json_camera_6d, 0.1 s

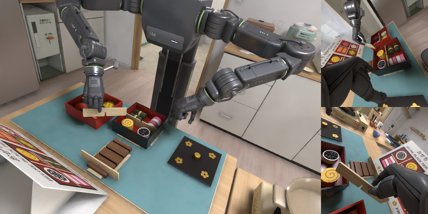R -220 6 669, -14 81 57, 25 59 -77, 0, tips 13 34 105, 14 46 106, 6 37 56, -8 35 50, -18 34 46. L 72 44 660, -17 79 59, 98 18 4, 37, tips 13 -5 105, 12 -73 105, 5 -36 62, -8 -34 55, -18 -33 50. Base. Camera 1281, 17 -79 -59
{"right": {"position": [-0.220, 0.006, 0.669], "rotation": [0.959, -0.031, 0.282, 0.246, 0.587, -0.772], "gripper": 0.000, "thumb": [0.013, 0.034, 0.105], "index": [0.014, 0.046, 0.106], "middle": [0.006, 0.037, 0.056], "ring": [-0.008, 0.035, 0.050], "little": [-0.018, 0.034, 0.046]}, "left": {"position": [0.072, 0.044, 0.660], "rotation": [0.067, -0.583, 0.809, 0.984, 0.175, 0.045], "gripper": 0.037, "thumb": [0.013, -0.005, 0.105], "index": [0.012, -0.073, 0.105], "middle": [0.005, -0.036, 0.062], "ring": [-0.008, -0.034, 0.055], "little": [-0.018, -0.033, 0.050]}, "base": [0.000, 0.000, 0.000]}

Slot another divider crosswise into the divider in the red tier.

{"right": {"position": [-0.247, -0.025, 0.702], "rotation": [0.811, -0.263, 0.522, 0.573, 0.535, -0.621], "gripper": 0.000, "thumb": [0.014, 0.040, 0.103], "index": [0.015, 0.040, 0.104], "middle": [0.006, 0.037, 0.056], "ring": [-0.008, 0.035, 0.050], "little": [-0.017, 0.034, 0.046]}, "left": {"position": [0.072, 0.044, 0.660], "rotation": [0.067, -0.583, 0.810, 0.984, 0.175, 0.045], "gripper": 0.037, "thumb": [0.013, -0.006, 0.105], "index": [0.012, -0.073, 0.105], "middle": [0.005, -0.036, 0.062], "ring": [-0.008, -0.034, 0.055], "little": [-0.017, -0.033, 0.050]}, "base": [0.000, 0.000, 0.000]}
